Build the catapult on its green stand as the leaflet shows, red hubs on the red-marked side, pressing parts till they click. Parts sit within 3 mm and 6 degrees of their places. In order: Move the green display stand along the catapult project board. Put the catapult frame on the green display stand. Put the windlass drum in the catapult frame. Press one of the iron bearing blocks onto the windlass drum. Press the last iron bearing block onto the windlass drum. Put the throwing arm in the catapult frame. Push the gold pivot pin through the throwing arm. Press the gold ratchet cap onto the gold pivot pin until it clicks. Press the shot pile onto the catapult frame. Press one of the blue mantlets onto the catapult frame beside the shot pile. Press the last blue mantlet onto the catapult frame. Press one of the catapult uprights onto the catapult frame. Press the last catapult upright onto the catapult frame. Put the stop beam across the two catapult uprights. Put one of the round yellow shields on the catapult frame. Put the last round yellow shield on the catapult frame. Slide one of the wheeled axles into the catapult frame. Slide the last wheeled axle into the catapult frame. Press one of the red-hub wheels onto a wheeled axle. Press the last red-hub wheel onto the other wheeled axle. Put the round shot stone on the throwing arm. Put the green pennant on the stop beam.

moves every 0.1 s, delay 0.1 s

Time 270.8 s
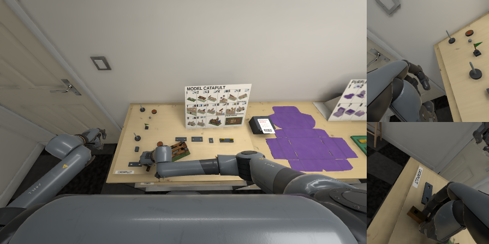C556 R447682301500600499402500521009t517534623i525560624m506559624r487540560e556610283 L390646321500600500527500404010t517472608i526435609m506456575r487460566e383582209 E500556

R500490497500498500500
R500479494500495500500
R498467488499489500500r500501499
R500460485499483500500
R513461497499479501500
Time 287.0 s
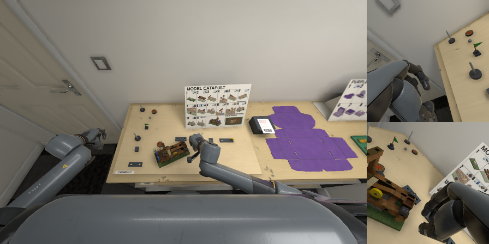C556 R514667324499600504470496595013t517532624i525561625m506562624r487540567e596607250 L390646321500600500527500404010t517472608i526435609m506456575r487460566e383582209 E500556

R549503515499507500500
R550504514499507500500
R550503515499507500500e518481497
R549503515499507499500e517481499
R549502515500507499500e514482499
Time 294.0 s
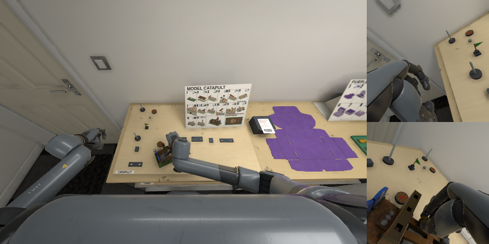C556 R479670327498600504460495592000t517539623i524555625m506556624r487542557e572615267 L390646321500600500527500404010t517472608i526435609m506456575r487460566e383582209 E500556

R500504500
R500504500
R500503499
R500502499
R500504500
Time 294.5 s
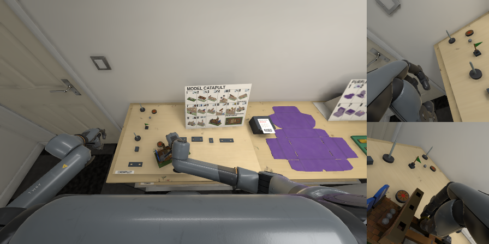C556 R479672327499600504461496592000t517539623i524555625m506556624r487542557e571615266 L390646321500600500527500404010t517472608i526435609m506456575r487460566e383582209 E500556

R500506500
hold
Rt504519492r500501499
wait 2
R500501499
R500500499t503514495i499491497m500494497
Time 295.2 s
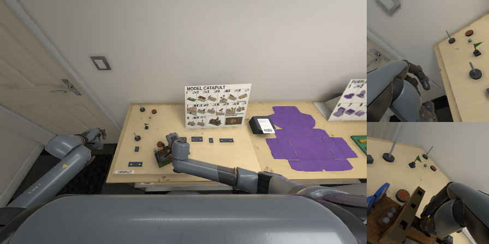C556 R478673327498600505461495592000t517539623i524555625m506556624r486543556e571615266 L390646321500600500527500404010t517472608i526435609m506456575r487460566e383582209 E500556

R500499500t501505499i500497499m500498499
Rt500499500i500501500m500501500
R500500500t500499500m500501500
Rt500499500i500502500m500502500
Rt500498500i500502500m500502500
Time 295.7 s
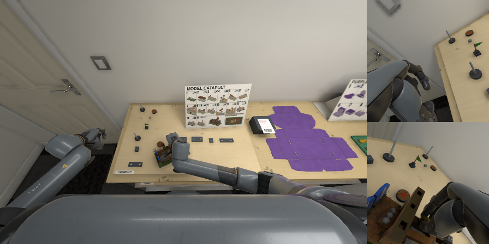C556 R479673327499600504461496592003t517537624i524556625m506557624r486543556e571615266 L390646321500600500527500404010t517472608i526435609m506456575r487460566e383582209 E500556

Rt500494500i501507500m500506500r500499502
Rt500494500r500499505
Rm500503500r500499505
Ri500501500r500499505
Rr500499505
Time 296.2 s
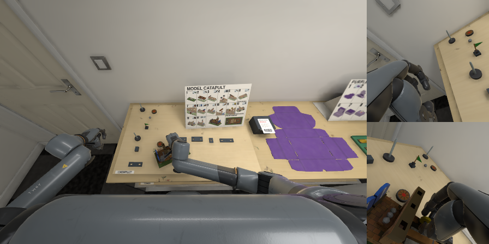C556 R479673327499600504461496592015t517531624i525563625m506563624r487542560e571615266 L390646321500600500527500404010t517472608i526435609m506456575r487460566e383582209 E500556

Rr500499505
hold
hold
Lt500501501i500499503
Lt500507507i501491510m500499511
Lt499520515i502475516m500485534
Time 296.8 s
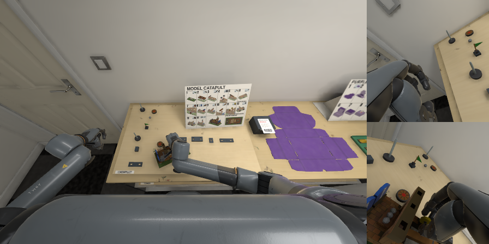C556 R479673327499600504461495592016t517531624i525563625m506563624r487541567e571615266 L390646321500600500527500404011t517473608i526434610m506456575r487460566e383582209 E500556

Lt500533513i503467511m500462545
Lt501529507i502473504m500442536
Lt501520500m500456515
Lt500509498i501493498m500474501
Lt500504499i500497499m500489499
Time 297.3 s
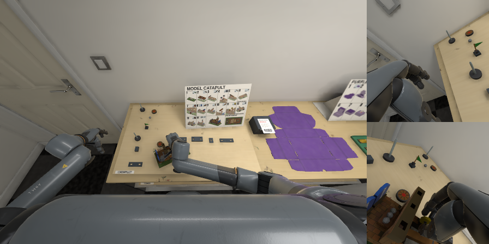C556 R479673327499600504461495592016t517531624i525563625m506563624r487541567e571615266 L390646321500600500527500404092t517509623i529397624m506404626r487460566e383582209 E500556

hold
hold
Lm500499500
R500494500 L502501501500501500500t500495502i499510502m500506500
R500484500 L505502504501502500500t500490502i498516502m500512500
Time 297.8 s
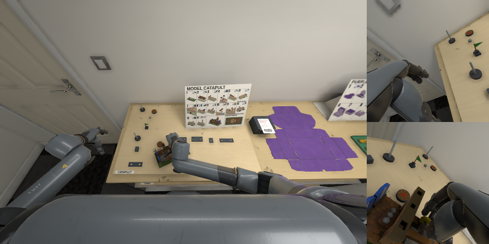C556 R479673327499600504461496592016t517531624i525563625m506563624r487541567e571615266 L390646321500600500527500404096t517512622i529394623m506394625r487460566e383582209 E500556

R501471500e505496505 L507502506501503500500t500489501i499514501m500512500
R501459500500501500500e505495508 L507503507501503500500t500489500i499510499m500512500
R509455500500502500500e509495505 L508504507502504500500t500490500i499509500m500512500
R522457498499504499500e516495499 L509503508502505500500t499488500i499511500m500512500
R537468497499506499500e525493491 L511504509502505501500t499487500i499512500m500512500
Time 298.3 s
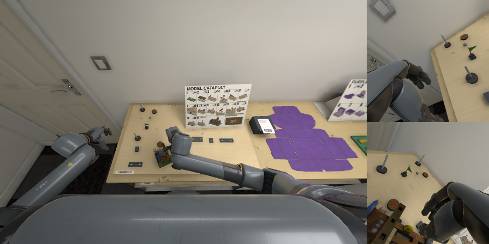C556 R482654327498600505463495593016t517531624i525563625m506563624r487541567e574613268 L394648324500600503521503402065t517496624i527415625m506413625r487460566e383584211 E500556

R548484497499508500500e533491482 L513505512503505501500t500489500i499511500m500512500
R554496497499509500500e536489476 L515506512503506500500t500490500i499512500m500512500
R556500497499508499500e537486474 L515506513502507500500t500491500i499511500m500512500
R555500498500508499500e535483474 L514506513503507500500t500490500i499507500m500505500
R554501500500508499500e533480475 L513506513503506500500t500490500i500504500m500505500
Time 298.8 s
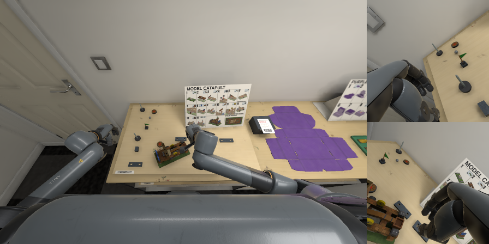C556 R508647326499600503477497597016t517531624i525563625m506563624r487541567e591608258 L401651331499600507509507401030t517479624i525434625m506432625r487460566e383587217 E500556

R553501502499508500500e531477476 L514506513503506500500t500498499i500503499m500503499
R554500503499508500500e529475478 L515506514503507500500t501495499i500504499m500506499r500500498
R555500504499508499500e526473479 L514506513503507500500t500497500i500500499m500502500r500500501
R554500505499509499500e523472481 L514506512503507500500t500496500i500501500m500501500r500500501
R554500504500509500500e521470481 L513506511502506499500t500500501i500498500m500499500
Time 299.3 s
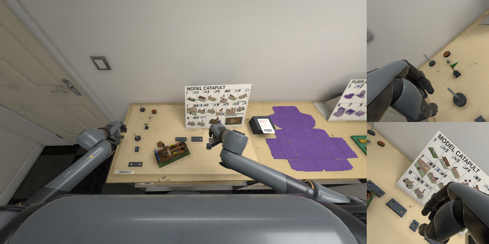C556 R538647327500600502492498600016t517531624i525563625m506563624r487541567e609595245 L409655339500599512497512401017t517471623i525437624m506437624r487460566e384592223 E500556

R554501500500508500500e520468479 L510505510502505499500t500500501m500499500
R554500496500508500500 L509505509502504500500t500501500
R554500492500508499500 L509505508502504500500t500499500
R553500490499508499500 L508505507502504500500
R553500489499508500500 L506505505501503500500
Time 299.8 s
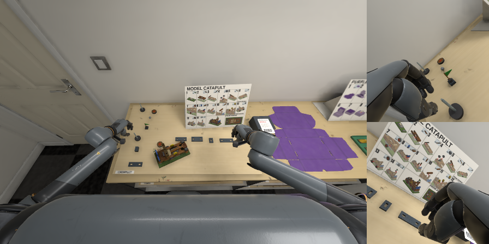C556 R568647326500600501508499600016t517531624i525563625m506563624r487541567e619576233 L414657344502599516488516402018t517471624i525436624m506436624r487460567e385594229 E500556

R553500490500508500500e507464482 L504506504501502499500
R553501491500508499500e504470484 L503506503
R549500493499508499500 L503506502500501500500
R542500495499507500500 L502506502
R529500498500504500500 L501505502501501500500
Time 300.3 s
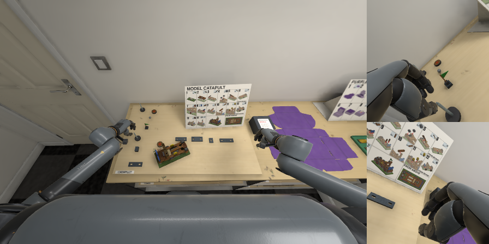C556 R596647322500600500522500597016t517531624i525563625m506563624r487541567e622559224 L417661346503599517485517403018t517470624i525436624m506436624r487460567e386596231 E500556

R513500499
hold
hold
hold
hold
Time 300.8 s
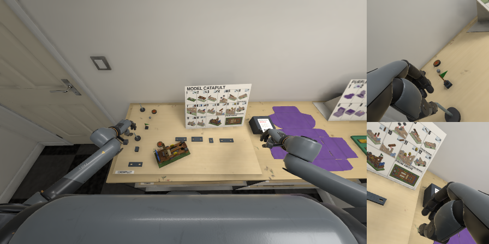C556 R601647321500600500524500597016t517531624i525563625m506563624r487541567e622557222 L417662347503598517484518403018t517470624i525436624m506436624r487460567e387597231 E500556

L500509500
L500517501
L500518501
L500515500499500500500
L500512499
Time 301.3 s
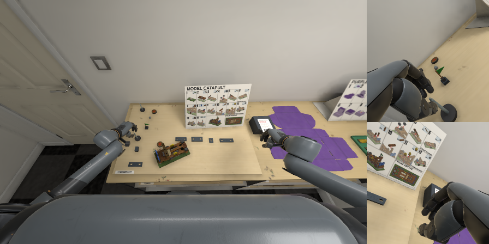C556 R601647321500600500525500597016t517531624i525563625m506563624r487541567e622557222 L417668347503598517484517403018t517470624i525436624m506436624r487460567e389599232 E500556

L500508500
L500504500
L500501500
hold
Lt500494499i500503500m500504500
hold
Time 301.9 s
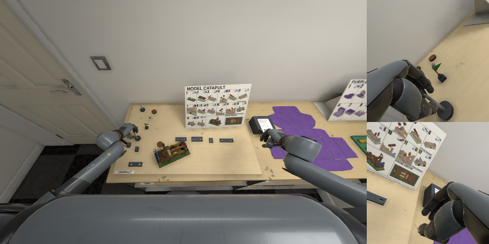C556 R601647321500600500525500597016t517531624i525563625m506563624r487541567e622557222 L417671347503599517484517403017t517470624i525436624m506436624r487460567e390601233 E500556

Lt500495500i500503501m500504501
Lt500496500i500503500m500504500
Lt500497500i500504500m500505500
Lt500496500i499505500m500506500
Lt500496500i500504500m500505500
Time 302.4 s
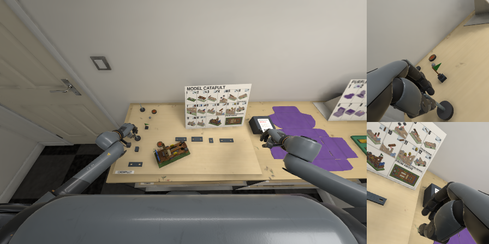C556 R601647321500600500525500597016t517531624i525563625m506563624r487541567e622557222 L417671347503599517484517403004t517462623i525441625m506443625r487460567e390601233 E500556

Lt500496500i500505500m500505500
L500499500t500500499i500503500m500501500
L500496500t500496499i500502499m500502499r500500499
L500493500t501494497i500503498m500502498r500500497
L500490500t501493498i500502499
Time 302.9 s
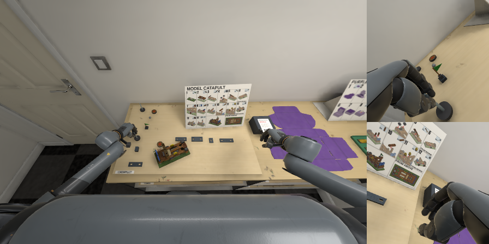C556 R601647321500600500525500597016t517531624i525563625m506563624r487541567e622557222 L417670347503599517484517403000t517461623i524445625m506448625r487460566e390601233 E500556

L500491500i500503499m500502499r500500497
L500495500m500502499r500500497
Lr500500497
Lr500500497
hold
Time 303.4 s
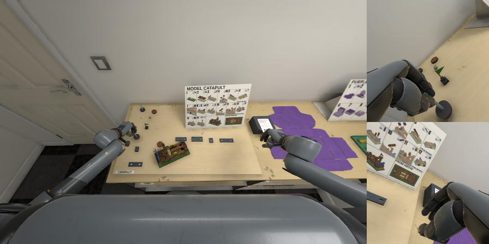C556 R601647321500600500525500597016t517531624i525563625m506563624r487541567e622557222 L417667347503599517484517403000t517459623i524444625m506449624r487460561e389599232 E500556

Rt500498500i500502500 Lr500499498
Rt500490502i501512502m500494496
Rt500475502i503527502m500482477
Rt500465499i503534499m500482462
Rt500467496i503529496m500489462
Rm500498475
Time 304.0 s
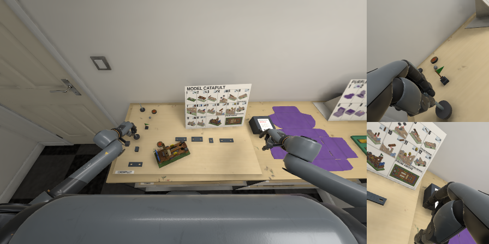C556 R601647321500600500525500597042t517508626i527589627m506545601r487541567e622557222 L417667347503599517484517403000t517459623i524444625m506449624r487459559e389599232 E500556

Rm500500488
hold
Ri500501500
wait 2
Rm500501500
hold
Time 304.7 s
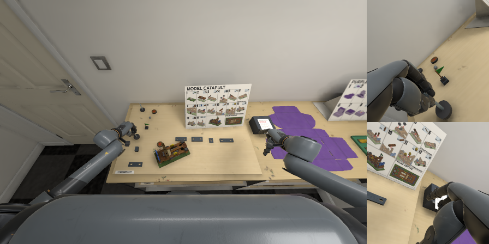C556 R601647321500600500525500597071t516487622i529606623m506544575r487541567e622557222 L417667347503599517484517403000t517459623i524444625m506449624r487459559e389599232 E500556

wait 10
R489502502500500502500t500509502i499493502 L507494499499499496500
R477504504501500505500t501514502i499487502 L515488497498499492500
R465506505502499508500t500517501i498485501 L527487494497498486500
R455508506502499510500t500513500i499489500e496525505 L539488492495497480500
R450509508502499511500t500511500i499491500 L546489491495496476500
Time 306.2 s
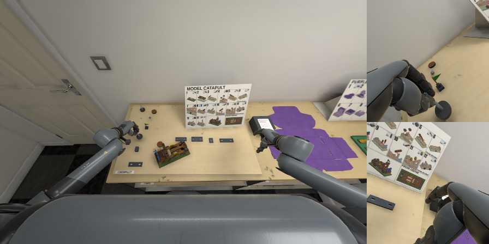C556 R592649322493600501524500597051t517500624i528593626m506544575r487541567e621563223 L424663345514598514488516402000t517459623i524444625m506449623r487459559e388598232 E500556

R448509509503499512500t500508500i499490500 L548489490495496475500
R447510509503498513500t500507500i500499500m500500499 L548490490496496474500
R446510508503498513500t501512499i500495499m500500497r500500498 L549490490497496474500
R447509508502499512500t500501500i500497500m500499500r500499500 L549490489497496474500
R447509508502499512500t500501500i500494499m500499500e480534509 L549490489498496474500
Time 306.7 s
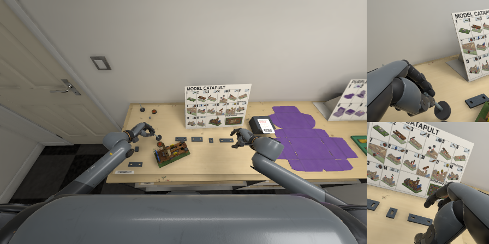C556 R562654327471595505522501598032t517515623i527583625m506544574r487541566e615583226 L452657340557582510502511401000t517459623i524444625m506449623r487459559e393603229 E500556

R447510508503498512500t500509499i499486498m500500498r500500498 L549492489499496474500
R447510508502498513500t500498500i500499500m500500501r500500501 L548492489500496474500
R448509508502499512500i500504501m500500501 L543493490500497477500
R449507507502499511500m500500502r500500502 L536494492501497482500
R455502505501499508500 L528495494501498486500
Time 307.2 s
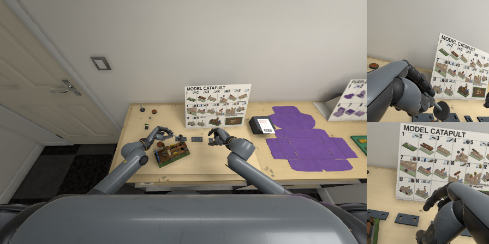C556 R532659331450586508519502598026t517517623i526576625m506543574r487540566e601602230 L479652335587546514513505401000t517458623i524444625m506449623r487459559e403610225 E500556

R463497503501500505500e481516507 L520497495500498489500
R473495501e486511505 L511498497500499494500
R481494500
R490495500
R497498500
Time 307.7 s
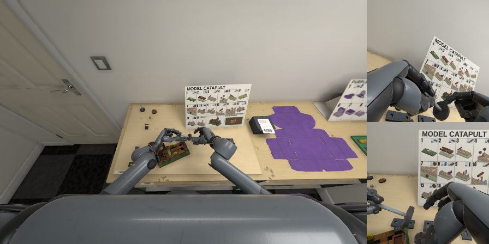C556 R513658333443582509518502598031t517514623i526579625m506544575r487540567e590610233 L489649333593531517516504401000t517458623i524444625m506449623r487459559e407612225 E500556

hold
hold
hold
hold
R496502500500500504500
R493503500500500508500
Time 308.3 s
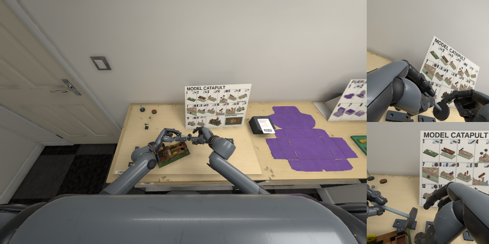C556 R512658333442581509518503598031t517514623i526579625m506544575r487540567e590611233 L489649333593532517516504401000t517458623i524444625m506449623r487459559e407612225 E500556

R491501501500501508500
R491499501500501506500
R491498500
R493497500500500501500
hold
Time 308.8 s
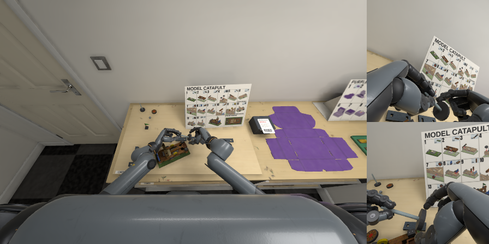C556 R507658333434575509519505598031t517514623i526579625m506544575r487540567e587612232 L489649333593532517516504401000t517458623i524444625m506449623r487459559e407612225 E500556

R498499500
Rt500504500i500497500
R500500500t500506500i500495500
Ri500494500
Rt500504500i500494500
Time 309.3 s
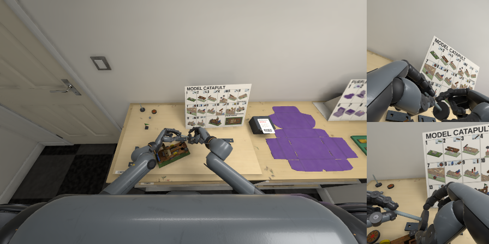C556 R506657333434574509519505598025t517518623i526576625m506544575r487540567e586613233 L489649333593532517516504401000t517458623i524444625m506449623r487459559e407612225 E500556

Rt500503500i500494500
Rt500501500i500497499
Rt500507499i499492498m500500498r500500498
Rt501514497i499487496m500500497r500500497
Rt501516497i499485497m500500497r500500497
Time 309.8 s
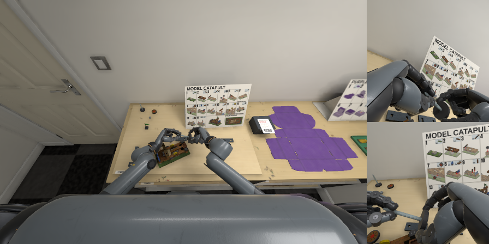C556 R506657333434574509519505598021t517520624i526571625m506544574r487540566e586613233 L489649333593532517516504401000t517459623i524444625m506449623r487459559e407612225 E500556

Rt502516497i499485496m500500497r500500497
Rm500500497r500500497
Rt502515497i499484496m500500497r500500497
Ri499485496m500500497r500500497
Lr500499499
Rm500500497r500501497 Lt500499499i500501499m500498500r500500501
